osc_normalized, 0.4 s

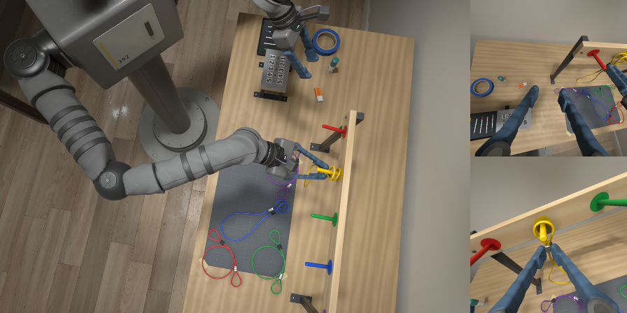R 705 203 323, 69 58 -43, 58 -80 -16, 11. L 453 347 391, 55 21 -81, 48 -87 10, 44. Camera 664 -66 1208, -15 11 -98, 61 79 0

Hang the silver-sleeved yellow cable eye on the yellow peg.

[0.000, 0.003, 0.001, 0.000, 0.000, 0.000, 0.16, 0.000, 0.000, 0.000, 0.000, 0.000, 0.000, 0.29]
